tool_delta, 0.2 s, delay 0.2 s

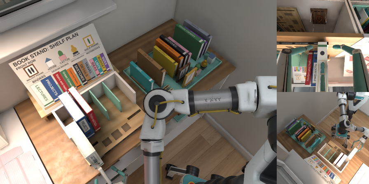R -155 918 164, -50 62 60, -86 -39 -32, 81, tips 0 -48 199, 41 24 199, -39 23 199. Base. Camera 1007, 0 85 52, 100 0 0

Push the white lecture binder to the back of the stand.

R465516551500500501504t500500500i501500500m495502501 B500500500
